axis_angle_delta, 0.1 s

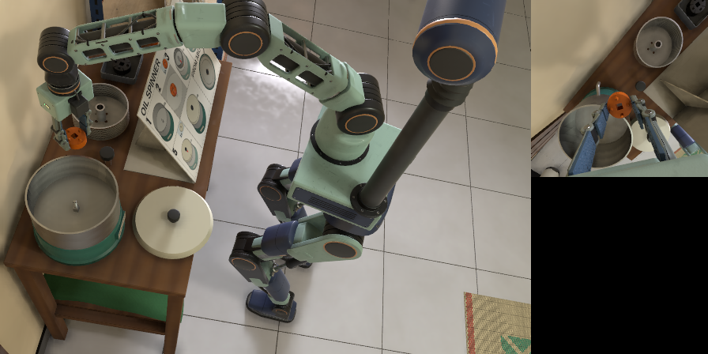R 602 258 216, 0 0 -100, -34 -94 0, 48. Base. Camera 122 874 1375, 3 -52 -86, -93 -33 17

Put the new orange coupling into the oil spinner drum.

position: -2.6 4.3 0.9; rotation: 0.00 0.00 1.00 11.2; gripper: 4.5
base: 0.0 0.0 0.0
